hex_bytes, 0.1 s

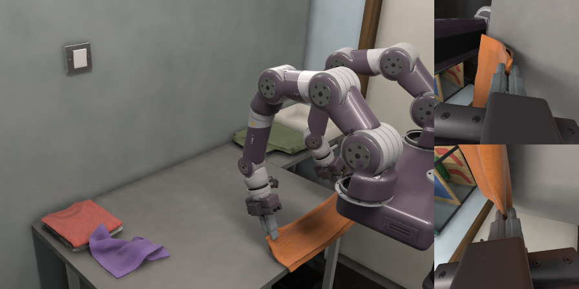R 456 817 1379, 53 85 -4, -65 43 63, 5. L 183 821 1109, 30 91 -29, -65 42 63, 7. Base. Camera 1667, 1 43 90, 100 -2 0

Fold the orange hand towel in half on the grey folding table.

80284C8138247F97F8FFF80284B81981B8027FFEA6800800800
